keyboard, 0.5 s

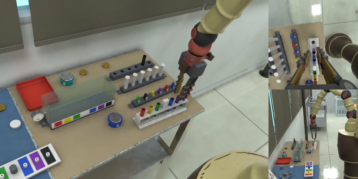R 303 683 723, 1 100 0, 52 0 -85, 26. Camera 782, 11 69 71, 99 -16 0

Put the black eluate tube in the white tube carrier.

> a36 r21 w66 q1
